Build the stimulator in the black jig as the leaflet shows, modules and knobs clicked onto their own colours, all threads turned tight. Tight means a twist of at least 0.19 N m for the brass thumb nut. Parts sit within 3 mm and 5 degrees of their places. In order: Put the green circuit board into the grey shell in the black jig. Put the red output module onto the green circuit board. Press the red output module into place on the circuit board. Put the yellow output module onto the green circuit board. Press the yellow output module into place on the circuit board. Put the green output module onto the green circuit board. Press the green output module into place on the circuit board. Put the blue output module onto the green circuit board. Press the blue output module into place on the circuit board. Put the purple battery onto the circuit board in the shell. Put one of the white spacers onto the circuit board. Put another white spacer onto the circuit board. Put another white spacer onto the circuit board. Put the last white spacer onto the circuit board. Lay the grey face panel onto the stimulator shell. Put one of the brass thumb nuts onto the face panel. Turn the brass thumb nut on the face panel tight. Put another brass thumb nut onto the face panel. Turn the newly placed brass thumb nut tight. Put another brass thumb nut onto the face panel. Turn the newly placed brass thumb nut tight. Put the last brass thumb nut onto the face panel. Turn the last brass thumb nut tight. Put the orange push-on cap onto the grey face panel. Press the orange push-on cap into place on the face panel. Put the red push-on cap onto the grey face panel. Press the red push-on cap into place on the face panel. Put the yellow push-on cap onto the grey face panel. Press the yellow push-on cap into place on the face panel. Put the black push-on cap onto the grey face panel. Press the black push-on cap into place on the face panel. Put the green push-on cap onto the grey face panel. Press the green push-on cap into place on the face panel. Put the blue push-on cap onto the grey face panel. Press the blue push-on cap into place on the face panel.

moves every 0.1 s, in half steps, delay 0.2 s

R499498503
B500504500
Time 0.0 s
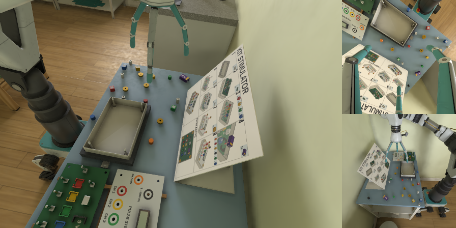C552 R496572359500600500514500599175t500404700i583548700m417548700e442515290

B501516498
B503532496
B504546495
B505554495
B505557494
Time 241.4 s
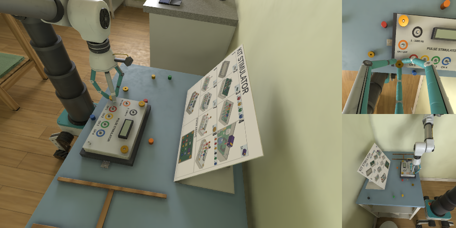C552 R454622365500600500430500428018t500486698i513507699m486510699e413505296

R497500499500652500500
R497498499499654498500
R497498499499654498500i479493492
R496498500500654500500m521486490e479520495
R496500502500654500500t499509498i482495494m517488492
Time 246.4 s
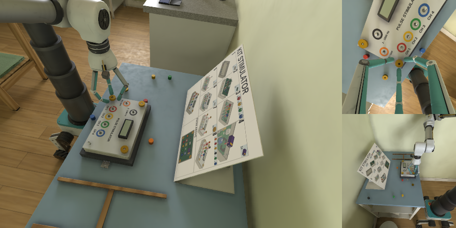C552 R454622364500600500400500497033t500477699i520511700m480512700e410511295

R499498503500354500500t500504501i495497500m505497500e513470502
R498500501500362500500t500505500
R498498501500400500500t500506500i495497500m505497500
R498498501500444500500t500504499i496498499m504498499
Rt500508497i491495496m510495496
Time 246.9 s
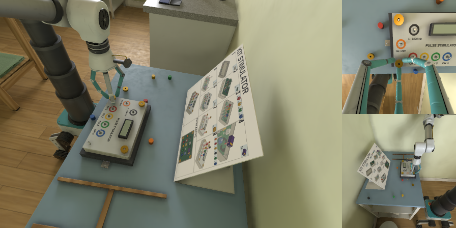C552 R454623364500600500447500415023t500482700i515508700m484509700e413506296

Rt500513495i485491493m517492493
Rt500515495i483489493m519491493
hold
R499498503500528500500t500510497i487492495m515494495
R499498503500574500500
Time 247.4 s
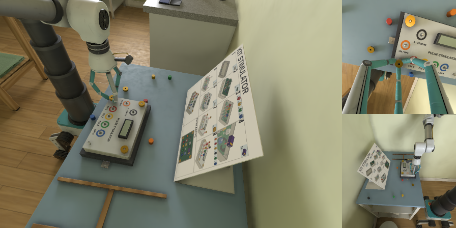C552 R454623364500600500455500411018t500484699i513508699m486507699e413505296

R499498503500618500500
R498498501499644498500e477524492
R498498501499654498500
R499496503500656500500t500511496i484495494m513489494
R499498503500658500500t500510497i484497495m512488495
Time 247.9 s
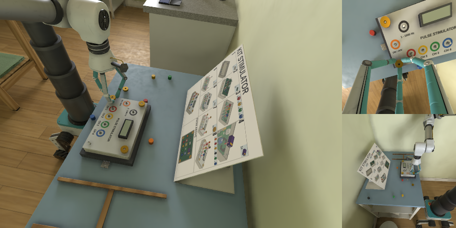C552 R454623364500600500406500466019t500485699i515505699m487510699e411509295

R499498503500658500500m511488495
R497496504500658500500t500509497i483497495m511487495e483522498
R497496504500658500500
R497498504500656500500t500510497i483497495m513487494
R499498503500656500500t500512496i481495494m516487493
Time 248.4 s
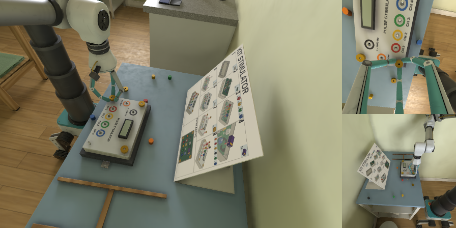C552 R454623364500600500428500570018t500485699i514506699m486509699e407515295

R499496503500656500500t500511497i483497495m514488494
R499496503500658500500t500512496i481496494m516486493e484518499
R501498502500658500500t500510497i483497495m514487494
R501498502498658501500t500512496i481496493m516486493
R501498502498658501500t500514495i479495492m518485491
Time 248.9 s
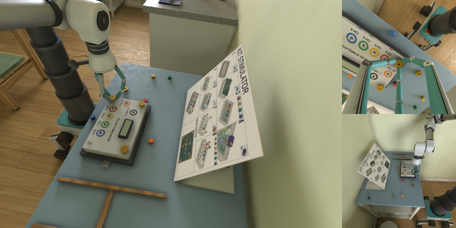C552 R454623365500600500531500595018t500485699i513507699m486509699e404520295

R501498502500658500500t500515495i478494492m519485491e481518499
R501498502500658500500
R500496500499658498500i478495492
R500498500500658500500
R500496500500658500500e481516499
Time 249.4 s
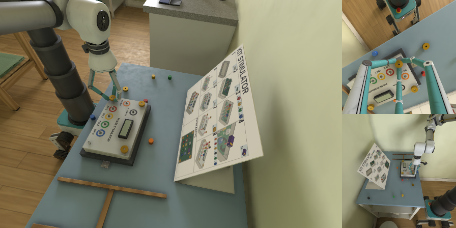C552 R454623365500600501599500514018t500485699i513507699m486508699e401525295

R500498500500658500500
R500496500498658501500
R498498501498658501500
R497498499498658501500e483518502
R498498501499632498500t500507498i489497497m510492496
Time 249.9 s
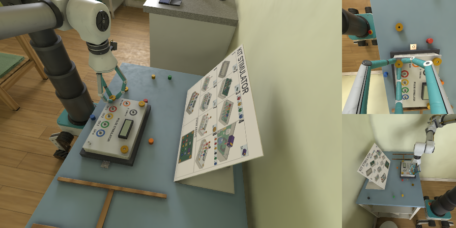C552 R454623365500600500555501417018t500485699i512507699m485508699e398529296

R498496501499588498500t500499500i501500500m501500500
R498496501500522500500m500501500
R498496501500450500500t500499500i502501500m499501500
R499496503500396500500t500499500i501502500m498500500e507478492
R499496503500366500500t500498500i502502500m498501500
